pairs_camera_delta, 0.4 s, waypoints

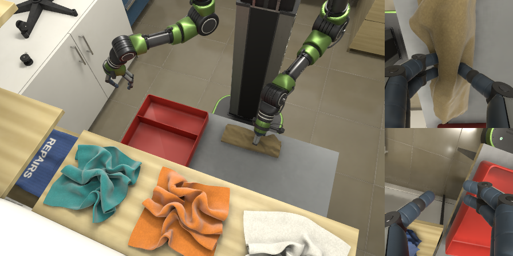R -311 -192 1293, 8 47 88, 100 -3 -7, 40, tips 0 -29 145, 12 28 146, -12 28 146. L 284 42 1237, 7 48 87, -48 78 -39, 22, tips 0 19 144, 12 -20 146, -12 -20 146. Base. Camera 1183, -8 -48 -88

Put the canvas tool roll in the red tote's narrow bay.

R: position x=+1 y=+0 z=+0 rotation rx=-0.2 ry=+0.2 rz=-0.1 grip=+1 thumb thumb_x=+0 thumb_y=+0 thumb_z=+0 index index_x=+0 index_y=+0 index_z=+0 middle middle_x=+0 middle_y=+0 middle_z=+0 | L: position x=-2 y=-3 z=-10 rotation rx=-0.4 ry=+0.1 rz=+0.0 grip=-14 thumb thumb_x=+0 thumb_y=-15 thumb_z=-6 index index_x=+0 index_y=+14 index_z=-4 middle middle_x=+0 middle_y=+14 middle_z=-4 | base forward=+0 left=+0 turn_left=+0.0
